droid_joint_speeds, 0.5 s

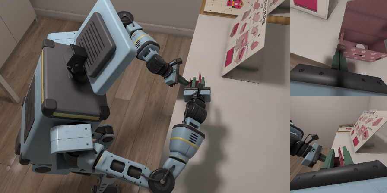R joints 107 36 -72 93 -69 25 -43, 633 -1 962, 36 91 -22, 93 -33 16, 26. L joints 114 37 -91 113 -142 66 67, 604 94 824, 68 -21 -70, -33 -94 -3, 0. Torso joints 307. Base. Camera 322 -755 2050, 4 56 -83, 98 -19 -8

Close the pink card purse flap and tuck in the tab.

[0.01, -0.05, -0.01, -0.04, -0.02, -0.01, 0.02, 0.76, 0.00, 0.00, 0.00, 0.00, 0.00, 0.00, 0.00, 1.00, 0.000, 0.000, 0.000, 0.000]
